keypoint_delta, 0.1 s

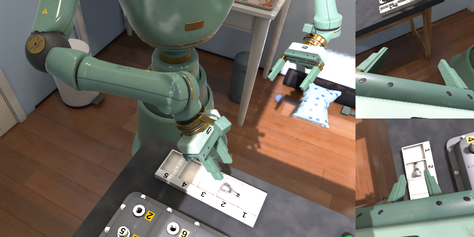R 98 581 380, 49 83 -28, -49 0 -87, 40. L 327 608 700, -60 50 -63, -51 37 77, 110. Camera 670, 0 74 67, 100 0 0

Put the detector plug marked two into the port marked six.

R501506500499499499499499499 L500506500
